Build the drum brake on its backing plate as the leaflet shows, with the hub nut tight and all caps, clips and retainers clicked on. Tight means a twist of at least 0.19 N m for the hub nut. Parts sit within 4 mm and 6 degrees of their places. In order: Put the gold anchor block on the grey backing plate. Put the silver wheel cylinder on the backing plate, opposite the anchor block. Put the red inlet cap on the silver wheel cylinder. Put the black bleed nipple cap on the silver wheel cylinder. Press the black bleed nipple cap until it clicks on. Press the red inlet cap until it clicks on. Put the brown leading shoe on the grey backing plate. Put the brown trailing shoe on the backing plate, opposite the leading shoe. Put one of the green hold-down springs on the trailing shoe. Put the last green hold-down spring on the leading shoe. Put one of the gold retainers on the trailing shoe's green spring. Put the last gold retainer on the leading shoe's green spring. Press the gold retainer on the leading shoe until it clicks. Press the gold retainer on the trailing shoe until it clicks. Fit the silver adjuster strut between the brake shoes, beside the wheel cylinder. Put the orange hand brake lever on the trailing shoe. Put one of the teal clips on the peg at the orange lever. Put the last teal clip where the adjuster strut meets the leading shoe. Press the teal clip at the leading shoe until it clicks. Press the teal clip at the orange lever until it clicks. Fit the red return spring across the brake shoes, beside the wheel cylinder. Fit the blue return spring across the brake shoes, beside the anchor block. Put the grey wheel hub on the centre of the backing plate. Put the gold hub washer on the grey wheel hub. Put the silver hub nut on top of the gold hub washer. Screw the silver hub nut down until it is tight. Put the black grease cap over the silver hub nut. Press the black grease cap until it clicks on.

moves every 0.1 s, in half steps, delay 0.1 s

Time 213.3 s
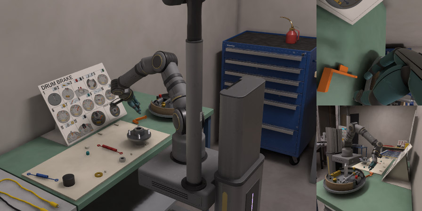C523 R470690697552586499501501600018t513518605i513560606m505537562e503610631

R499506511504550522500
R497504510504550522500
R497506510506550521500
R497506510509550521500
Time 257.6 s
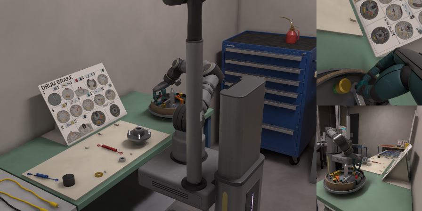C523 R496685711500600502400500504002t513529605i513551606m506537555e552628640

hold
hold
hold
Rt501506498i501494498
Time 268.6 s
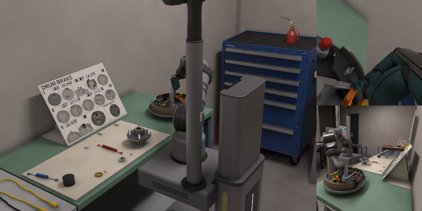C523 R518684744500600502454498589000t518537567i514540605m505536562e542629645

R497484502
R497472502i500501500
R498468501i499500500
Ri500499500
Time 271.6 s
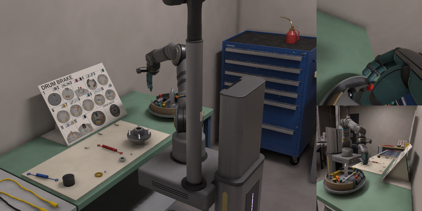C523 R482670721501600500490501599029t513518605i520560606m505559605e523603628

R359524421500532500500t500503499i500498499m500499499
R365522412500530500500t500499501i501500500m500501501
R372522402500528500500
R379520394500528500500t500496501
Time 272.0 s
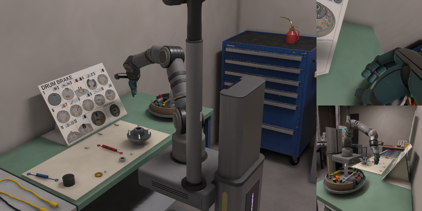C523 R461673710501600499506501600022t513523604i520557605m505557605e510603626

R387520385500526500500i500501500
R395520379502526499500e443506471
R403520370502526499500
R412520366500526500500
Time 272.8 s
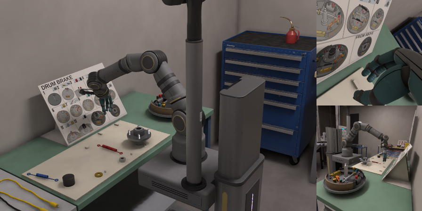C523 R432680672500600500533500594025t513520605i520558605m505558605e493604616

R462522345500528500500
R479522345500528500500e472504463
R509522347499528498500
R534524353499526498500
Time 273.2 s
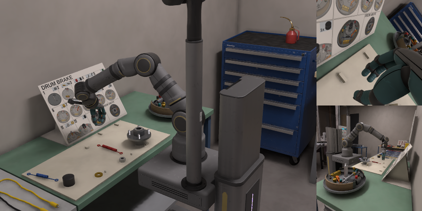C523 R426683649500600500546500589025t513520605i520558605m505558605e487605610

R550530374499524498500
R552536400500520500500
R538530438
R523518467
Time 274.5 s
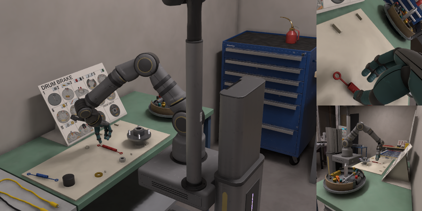C523 R434694627500600500558500582025t513520605i520558605m505558605e486603604

R502538503
R501526502
hold
hold
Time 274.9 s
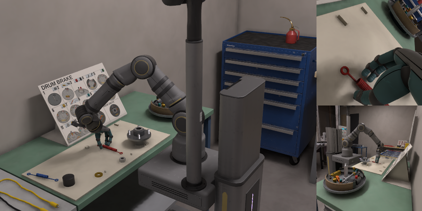C523 R434700627500600500558500581025t513520605i520558605m505558605e483606605

hold
Rt500503500i500498500m500497500
Rt500506500i500495500m500495500
hold
R501504502499500498500i500495500m500494500
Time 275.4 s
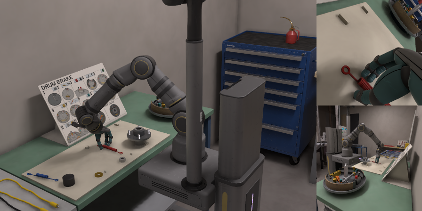C523 R434701627500600500558500582022t513521605i520556605m505556606e483606605

Rt500507499i500495500m500494500
R502504503t500507499i500495500m500495500
Ri500495500m500494499
Rt500508499i500495500m500494499
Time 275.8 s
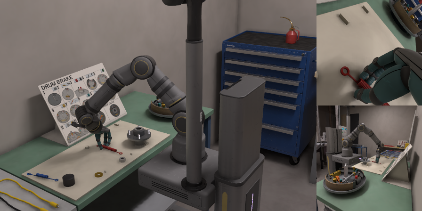C523 R434700627500600500558501582015t513523605i520550605m505550606e483606605

Rt500508499i500495500m500494500
Rt500509499i500495500m500495500
Rt500507498i499498499m500499499
Rt501514496i499497498m500497497
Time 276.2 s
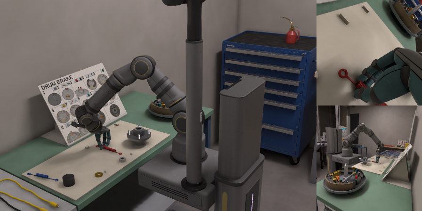C523 R434700627500600500558501582010t513523606i521545606m506545606e483606605

Rt502520493i498495497m499495496
Rt502522493i498494498m499494497
Ri498494498m499493497
hold
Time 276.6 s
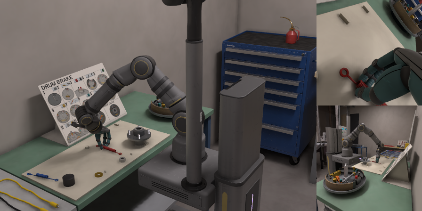C523 R434701627500600500558501582008t513525605i520545605m505545605e483606605

Ri499493497
hold
hold
R497476512500498500500
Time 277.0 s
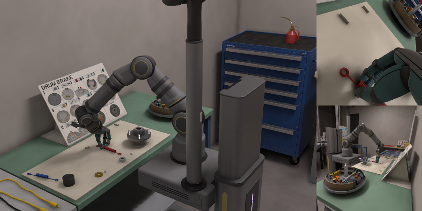C523 R434701627500600500558501582007t513525605i520545605m505545605e483606605

R487450525500494500500
R464438555500482500500
R444440588500472500500
R436454617500462500500t501518494e498516537
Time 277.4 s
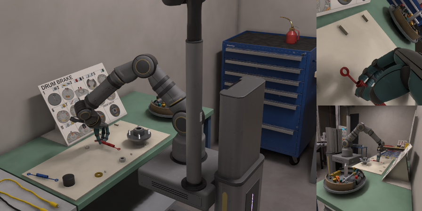C523 R431695631500600499554501584007t513526605i520546605m505546605e485605605

R440462639500458500500
R464466651500454500500
R489468657501452502500
R511470660501452502500
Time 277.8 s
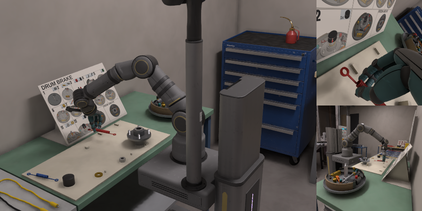C523 R423689650501600499535501594007t513526605i520546605m505546605e485607610

R529470659501452502500
R545472657501454502500
R557474653501454502500
R570478648501456502500e564492547
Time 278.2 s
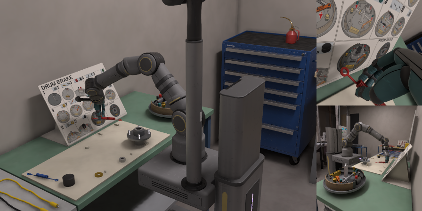C523 R427685674501600499512501599007t513526605i520546605m505546605e490606617

R582480644501456502500e569494548
R595480634501456502500e576496547
R604482627501456502500
R616482615501454502500
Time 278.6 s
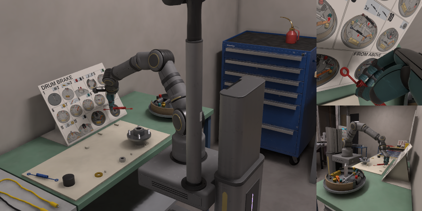C523 R438682695501600499489501599007t513526605i520546605m505546605e500605624

R625482604501452502500
R635482591501450502500
R639482577501448502500
R642484560501446502500
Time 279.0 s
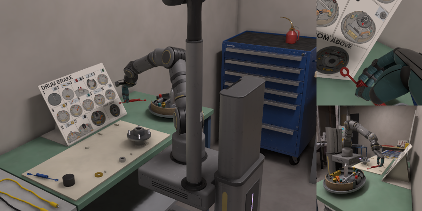C523 R457680710501600499465501594007t513526605i520546605m505546605e513606630

R638488543501446502500e639530524
R632492525503444500500
R623496512503444500500t500518494m499492495
R612498515501444502500
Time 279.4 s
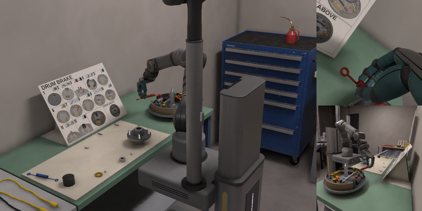C523 R477678717501600499440501580007t513526605i520546605m505546605e533609634

R598500526501444502500
R581512544501448502500
R564524554501456502500
R542526546500470500500
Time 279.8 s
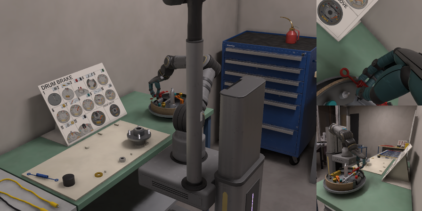C523 R492679721500600500420500561007t512526605i520546605m504546605e548618637

hold
hold
hold
hold
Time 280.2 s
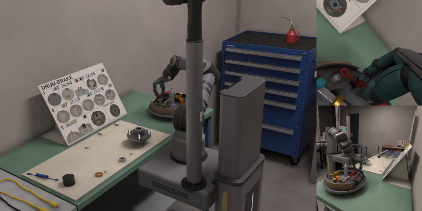C523 R496682725500600500415500552007t512526605i520546605m504546605e549627642

hold
R499504498502504499500
R500510497502506499500
R500518497502506499500
R500522497
R499524498
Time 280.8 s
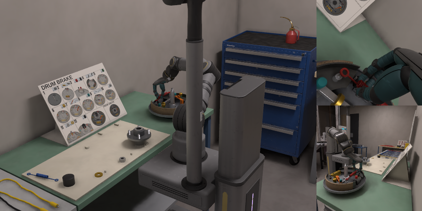C523 R496683725501600501416500554007t512526605i520546605m504546605e549627641

R499522498
R500516500
hold
hold
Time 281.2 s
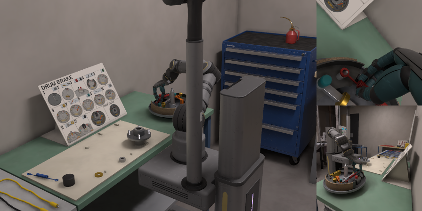C523 R496686725501600501416500555007t512526605i520546605m504546605e549627641

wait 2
Rt500509497i499496498m500496498
Rt500499500i500499500m500499500
Ri500501500m500501500
Rt500499500i500502500m500502500
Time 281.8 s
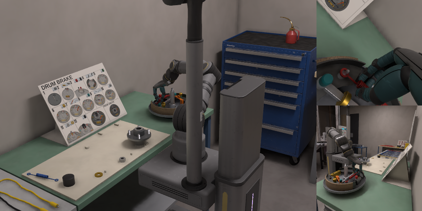C523 R496687725501600501416500555009t512524605i520546605m504546605e549627641

Rt500499500i500503500m500503500
Rt500498500i500503500m500504500
Rt501496499i500508500m500509500
Rt501497500m500510501
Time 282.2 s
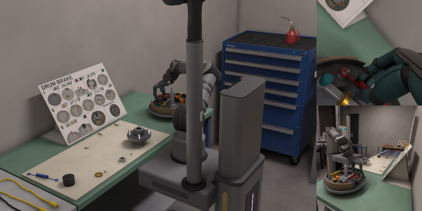C523 R496687725501600501416500555013t512523605i520549605m504548604e549627641

Rt501500499m501510501
R498500501t500502500m501508501
Rm501505501
Rm501503501
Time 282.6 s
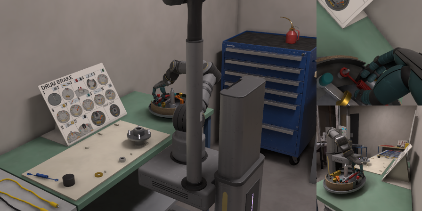C523 R496687725501600501416500555023t513522604i520555605m505559605e549627642

Rt500501500m501501500
Rm501499500
Rm500497500
Rm499496500
hold
R496482495500498500500t500498500i500503500m499500500
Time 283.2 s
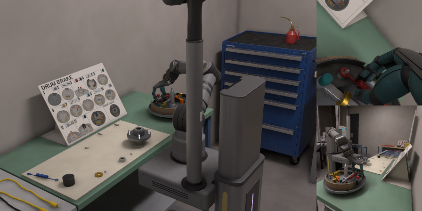C523 R496687725501600501416500555021t513523604i520555605m506558606e549627642

R489452486500496500500
R472436463500488500500t500498500
R449446430500478500500e512462473
R429468403500468500500
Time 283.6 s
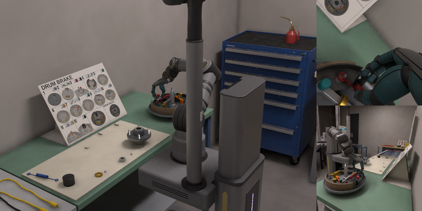C523 R495682723501600501415500553024t512521605i520558605m505558606e549625640

R417488385500462500500
R411496377500460500500
R410500375498458501500
R408502374498458501500
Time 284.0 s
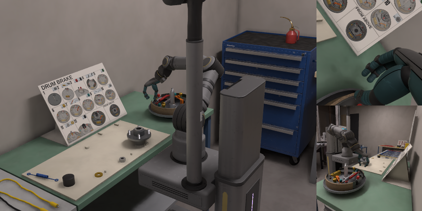C523 R484678708501600502407500538025t512521605i520558605m505558606e551619636

R407502375498458501500e494486492
R401504380497458500500e484492502
R392502389497456500500
R385502396498454501500
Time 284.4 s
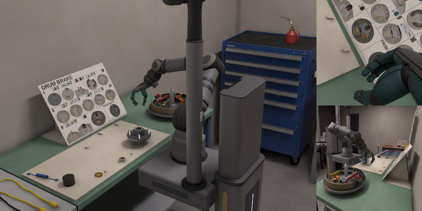C523 R470679690500600501402500517025t512521605i520558605m505558606e551616634

R382502399500454500500
R384502397500456500500
R387502395500458500500
R390502393498460501500
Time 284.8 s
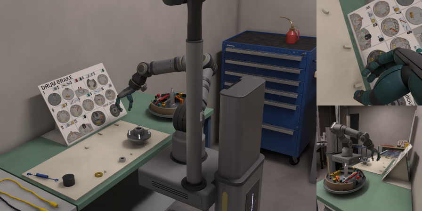C523 R453679674500600501400500494025t512521605i520558605m505558606e544616637

R394502387498460501500
R400502382498462501500e429510519
R405504376500462500500e428510515
R413504373500462500500
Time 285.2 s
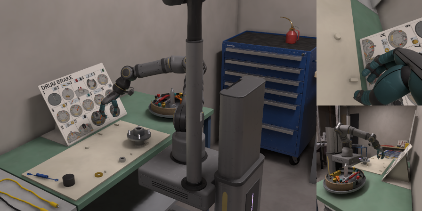C523 R437679658500600501404500473025t512521605i520558605m505558606e533617641

R419504368498462501500
R427504365498462501500
R434504361498462501500
R439504358500462500500
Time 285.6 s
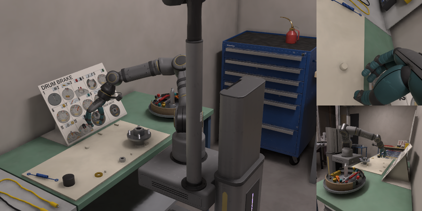C523 R424680638500600501411500455025t512521605i520558605m505558606e522618642

R445506356500462500500
R445508356500462500500
R439510361498460501500
R428510366498460501500
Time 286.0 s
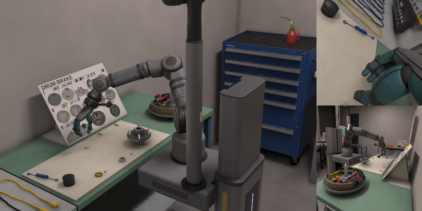C523 R415681617500600501421501438025t512521605i520558605m505558606e510618640

R419512371498460501500e383544471
R414514374498460501500
R414516374500460500500
R412516376500458500500
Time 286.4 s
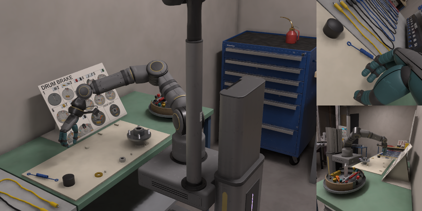C523 R403683597500600500436500423025t512521605i520558605m505558606e493623636

R411516374500458500500
R419522384498462501500
R432532401498468501500
R453534428500478503500
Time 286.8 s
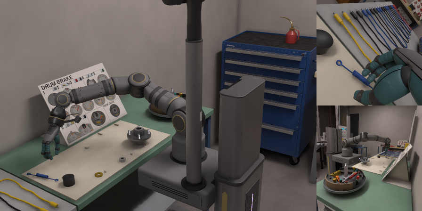C523 R390685578501600500454500411025t512521605i520558605m505558606e474632624

R473526458
R488514481501494502500
hold
R500500500
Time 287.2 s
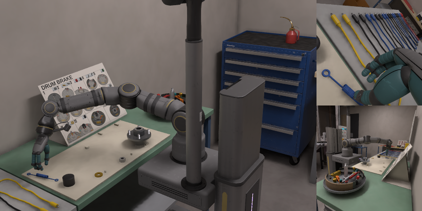C523 R384689569500600500463500407025t512521605i520558605m505558606e467639614

hold
hold
R502518503
R504536502
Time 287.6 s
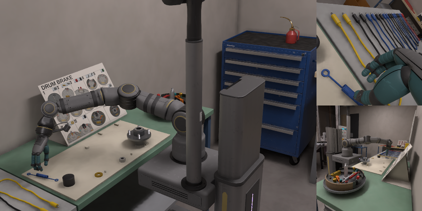C523 R384690569500600500463500407025t512521605i520558605m505558606e466639614

R504550502
R504552502
R501546502
R501538502
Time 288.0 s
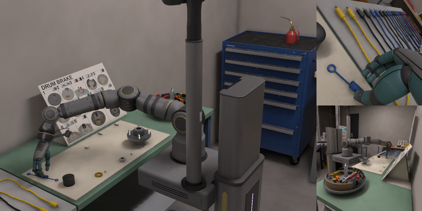C523 R384697569500600500463500407025t512521605i520558605m505558606e466641614

R501524502
hold
hold
hold
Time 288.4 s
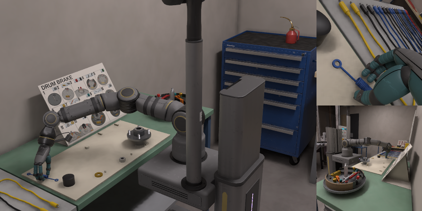C523 R384701569500600500463500407025t512521605i520558605m505558606e466643615

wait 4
R502498503m501501499
hold
hold
hold
Rm500500501
hold
Rt500503500i500498500m499498500
Rt500505500i500496500m499495500
Ri500496500m500495500
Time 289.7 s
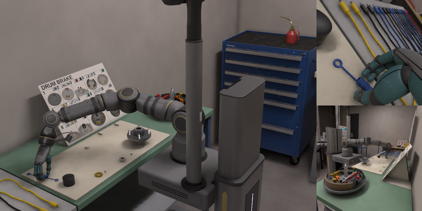C523 R384701570500600500463500407025t512521604i520558605m506559605e466643615

Rt500504500i500496500m500495500
Rt500504500i500496500m500495500
Rt500504500i500496500m500495500
Rt500504500i500495500m500495500
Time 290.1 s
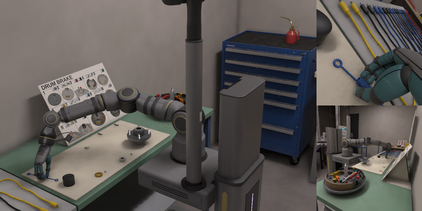C523 R384701570500600500463500407014t513526604i520553605m505553605e466643615

Rt500505500i500495500m500499500
Rt500499500i500497500
Rt501506498i499499499m500497498
Rt501511496i499496498m500494497
